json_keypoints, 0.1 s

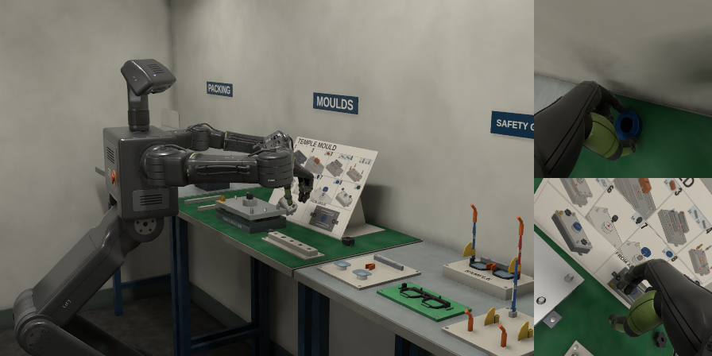R 491 -116 110, 1 0 -100, 93 37 1, 41, tips 15 19 125, 24 75 126, 6 74 125, -10 41 65, -21 39 59. L 662 357 19, -1 1 -100, -56 -83 0, 27, tips 15 -17 124, 15 -75 125, 6 -44 73, -10 -40 65, -21 -39 58. Base. Camera -385 -1927 600, 38 90 -20, 92 -39 -1
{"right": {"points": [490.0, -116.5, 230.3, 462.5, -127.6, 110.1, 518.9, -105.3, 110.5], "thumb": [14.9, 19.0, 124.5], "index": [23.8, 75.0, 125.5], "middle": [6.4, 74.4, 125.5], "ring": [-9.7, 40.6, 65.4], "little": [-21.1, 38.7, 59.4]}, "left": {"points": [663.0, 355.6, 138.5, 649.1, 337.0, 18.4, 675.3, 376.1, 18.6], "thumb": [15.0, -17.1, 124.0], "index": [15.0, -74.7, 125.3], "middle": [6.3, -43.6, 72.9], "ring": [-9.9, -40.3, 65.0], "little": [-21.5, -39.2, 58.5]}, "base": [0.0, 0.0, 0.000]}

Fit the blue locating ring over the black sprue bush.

{"right": {"points": [519.1, -173.2, 225.2, 490.7, -187.3, 105.0, 548.6, -158.9, 105.3], "thumb": [14.9, 16.8, 124.5], "index": [24.0, 75.4, 125.5], "middle": [6.4, 76.6, 125.5], "ring": [-9.7, 40.6, 64.9], "little": [-21.6, 38.8, 59.5]}, "left": {"points": [663.2, 355.6, 138.8, 653.6, 343.4, 18.8, 671.0, 369.4, 18.9], "thumb": [16.0, -32.1, 122.0], "index": [17.0, -60.7, 122.3], "middle": [6.3, -43.5, 69.9], "ring": [-9.9, -40.3, 62.0], "little": [-20.5, -39.8, 56.4]}}
